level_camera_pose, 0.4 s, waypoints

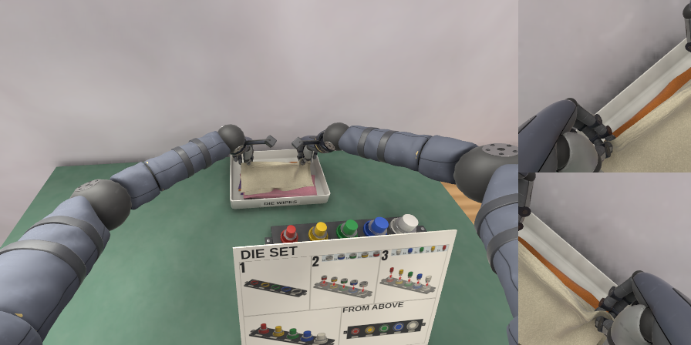R 155 581 573, -7 100 -1, -22 -1 98, 0, tips 16 45 122, 21 58 126, 3 55 125, -13 49 121, -27 51 109. L -37 576 562, 7 100 0, -6 0 -100, 0, tips 15 -48 121, 23 -57 126, 4 -55 125, -13 -49 121, -27 -50 109. Base. Head 0 48. Camera 661, 0 74 67, 100 0 0
R539645393493600499478499598000t500500500i500500500m500500500r500500500l500500500 L491644391507600500494500400000t500500500i500500500m500500500r500500500l500500500 B500500500 E500500

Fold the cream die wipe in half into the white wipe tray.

R539649396493600499479499598000t504530482i498476489m501489495 L490648394507600501494501400000t505473484i495523489m501511494
